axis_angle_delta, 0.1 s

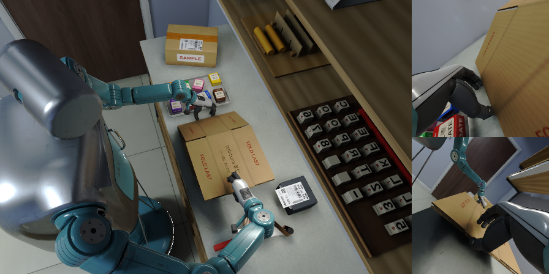R 485 -123 120, 0 42 -91, 0 91 42, 38, tips 15 24 123, 21 78 125, 4 77 125. L 511 282 17, 2 -15 -99, -100 -7 -1, 57, tips 16 -10 124, 22 -82 125, 3 -83 125. Base. Camera 229 -423 1161, 19 45 -87, 95 -32 4

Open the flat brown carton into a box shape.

right position: 0.0 0.0 1.2; rotation: 0.86 0.07 0.51 0.5; gripper: 2.5; thumb: 0.0 0.3 0.0; index: 0.0 0.0 0.0; middle: 0.0 0.0 0.0
left position: 0.0 -1.9 0.0; rotation: -1.00 -0.01 0.00 6.4; gripper: 5.9; thumb: 0.5 0.1 0.0; index: 0.1 0.0 0.0; middle: 0.1 -0.2 0.0
base: 0.0 0.0 0.0
